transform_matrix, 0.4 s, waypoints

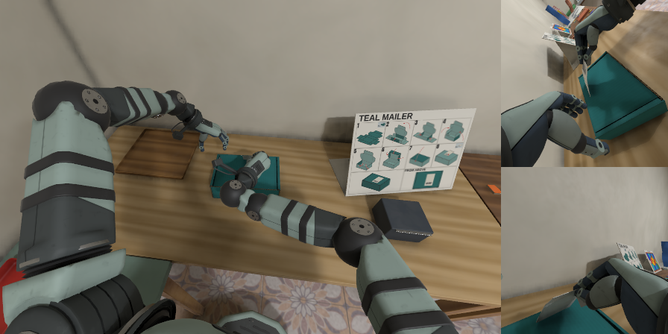R 583 177 163, 73 35 -58, 64 -66 41, 0, tips 11 36 102, 17 39 104, 2 41 103, -9 36 101. L 582 335 151, -3 4 -100, -52 85 5, 65, tips 13 0 105, 18 -78 105, 3 -78 105, -10 -79 102. Base. Head 20 49. Camera 129 29 654, 62 23 -75, 34 -94 0
right matrix: 0.238 0.636 0.734 0.583 0.668 -0.656 0.351 0.177 0.705 0.407 -0.581 0.163; gripper: 0.000; thumb: 0.011 0.036 0.102; index: 0.017 0.039 0.104; middle: 0.002 0.041 0.103; ring: -0.009 0.036 0.101
left matrix: -0.854 -0.519 -0.031 0.582 -0.520 0.853 0.037 0.335 0.007 0.048 -0.999 0.151; gripper: 0.065; thumb: 0.013 0.000 0.105; index: 0.018 -0.078 0.105; middle: 0.003 -0.078 0.105; ring: -0.010 -0.079 0.102
base: 0.000 0.000 0.000
head: 0.350 0.848

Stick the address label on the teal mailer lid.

right matrix: 0.197 0.611 0.767 0.566 0.655 -0.664 0.361 0.173 0.730 0.431 -0.531 0.137; thumb: 0.021 0.056 0.092; index: 0.015 0.019 0.093; middle: 0.004 0.034 0.099
left matrix: -0.854 -0.519 -0.031 0.587 -0.520 0.853 0.038 0.306 0.007 0.049 -0.999 0.145; middle: 0.003 -0.079 0.105
head: 0.348 0.848
